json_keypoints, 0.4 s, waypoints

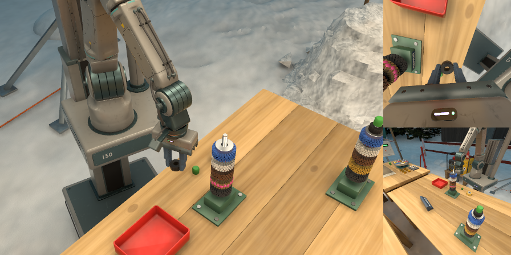R 412 59 85, 0 0 -100, -80 -61 0, 30. Camera 1070 -262 869, -65 37 -67, 49 87 0
{"arm": {"points": [412.1, 58.5, 205.4, 431.7, 74.1, 85.4, 391.8, 43.7, 85.4]}}

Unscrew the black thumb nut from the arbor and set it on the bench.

{"arm": {"points": [416.1, 55.2, 143.6, 424.3, 61.4, 23.6, 407.2, 49.8, 23.6]}}
